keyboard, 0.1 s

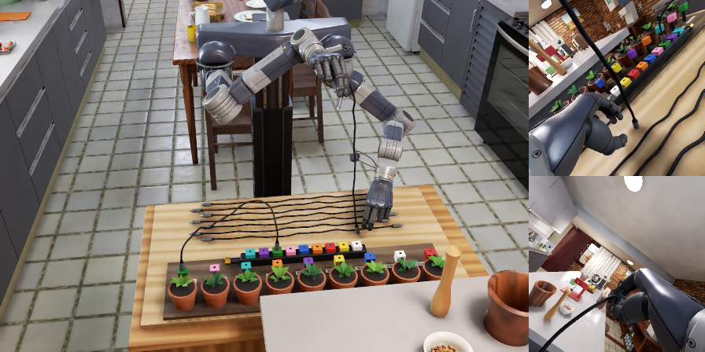R 182 588 1228, 20 65 -74, 17 -76 -62, 0, tips 16 38 125, 24 50 124, 7 55 126, -10 41 58, -22 41 52. L 303 1060 1285, -15 98 -15, 25 18 95, 26, tips 15 -26 125, 24 -67 125, 6 -67 125, -10 -41 65, -22 -40 59. Base. Camera 1125, -1 56 83, 100 2 0

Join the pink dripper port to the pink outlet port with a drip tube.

L> a3 r1 k1 j1
